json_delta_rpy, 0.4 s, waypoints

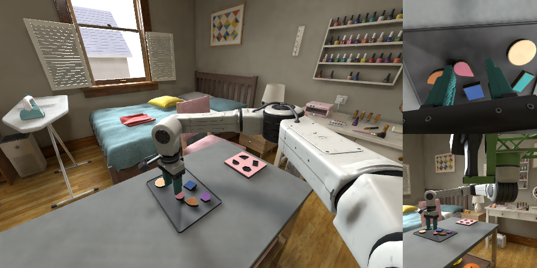R 794 -205 59, 0 0 -100, 97 -25 0, 49. Base. Camera 488 115 485, 45 -78 -44, -87 -50 0

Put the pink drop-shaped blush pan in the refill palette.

{"arm": {"position": {"x": -6.1, "y": -4.0, "z": -0.9}, "rotation": {"roll": 0.0, "pitch": 0.0, "yaw": -35.3}}, "base": {"forward": 0.0, "left": -0.1, "turn_left": 0.0}}
